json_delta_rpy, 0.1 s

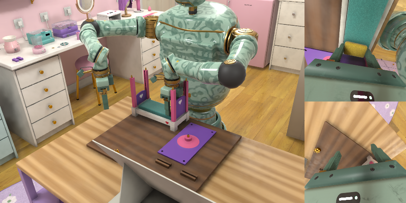R 525 -162 905, 0 0 -100, -64 -76 0, 92. L 340 60 843, 1 0 -100, -100 -1 -1, 63. Base. Camera 1234 686 1501, -67 -56 -49, -61 79 -5

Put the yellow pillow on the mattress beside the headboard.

{"left": {"position": {"x": 0.7, "y": -0.7, "z": 0.3}, "rotation": {"roll": 0.4, "pitch": 0.0, "yaw": 0.0}, "grip": 0.70}}
